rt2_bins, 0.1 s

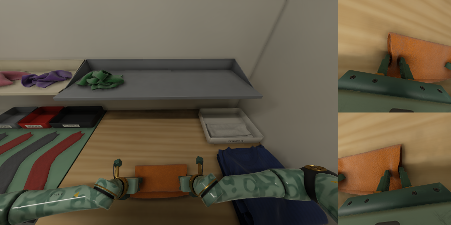R 349 -72 21, 45 26 -86, 15 -97 -21, 26. L 343 152 20, 46 -23 -86, -8 -97 21, 28. Base. Head 0 40. Camera 142 0 610, 77 0 -64, 0 -100 0

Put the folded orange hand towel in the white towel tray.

0 128 129 128 128 128 128 218 128 127 128 128 128 128 213 128 128 128 128 128
